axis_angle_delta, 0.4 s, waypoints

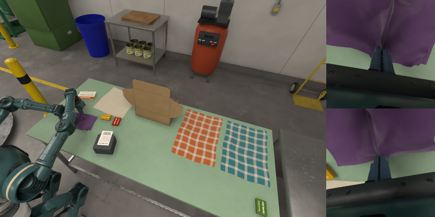R 600 1 864, 1 0 -100, -16 99 0, 2. L 495 -18 847, 21 4 -98, 16 -99 -1, 4. Base. Camera 31 -903 1857, 64 23 -74, 36 -93 2

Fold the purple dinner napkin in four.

right position: -0.6 -0.7 2.8; rotation: 0.04 0.00 -1.00 10.1; gripper: 0.4
left position: -1.1 1.0 4.0; rotation: 0.00 -0.49 -0.87 11.8; gripper: 0.5
base: 0.0 0.0 0.0
